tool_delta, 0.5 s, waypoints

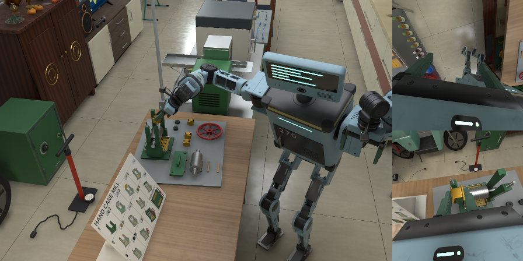R -234 1107 1534, -70 71 8, 11 0 99, 29. L 551 896 989, 0 100 0, -76 0 65, 110. Base. Camera 1390, -2 62 79, 100 3 0

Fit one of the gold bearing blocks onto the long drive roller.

R516487524500501500490 L500500500 B500500500
